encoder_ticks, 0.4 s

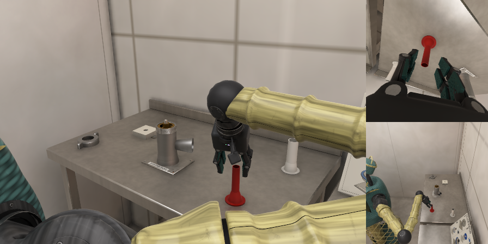R joints 132 80 55 137 -106 -78 68, 585 -378 135, 45 -8 -89, 19 98 1, 52. Torso joints 605. Base. Camera -162 -363 545, 92 14 -36, 14 -99 -3
3550,2960,2676,3604,846,1156,2821,52,605,0,0,2048

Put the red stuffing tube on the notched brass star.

3512,2945,2644,3577,798,1207,2827,52,605,0,0,2048
